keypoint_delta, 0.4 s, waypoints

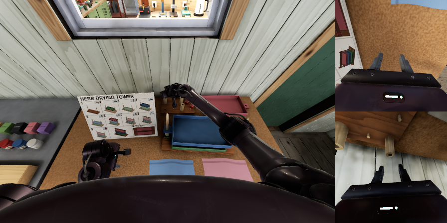R -18 598 588, -29 73 62, -90 0 -43, 41. L -251 612 129, 0 100 6, 0 6 -100, 48. Base. Head 0 54. Camera 717, 0 82 58, 100 0 0

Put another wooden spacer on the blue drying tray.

R499568503501500501501500501 L500500500500500500500500500 B500500500
